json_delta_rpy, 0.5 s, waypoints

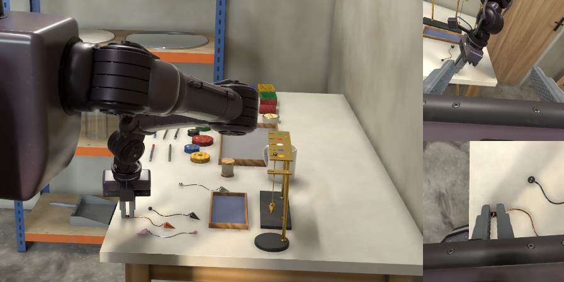R 520 -85 16, 32 9 -94, 30 -95 0, 9. L 461 130 215, -13 -98 -17, -96 8 28, 110. Camera -949 -570 750, 93 18 -33, 20 -98 3

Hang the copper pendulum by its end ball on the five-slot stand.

{"right": {"position": {"x": -13.0, "y": -108.5, "z": 160.8}, "rotation": {"roll": 0.5, "pitch": -2.9, "yaw": -11.4}, "grip": 0.05}, "left": {"position": {"x": -0.1, "y": -0.4, "z": 0.3}, "rotation": {"roll": 0.1, "pitch": -0.1, "yaw": 0.0}}}
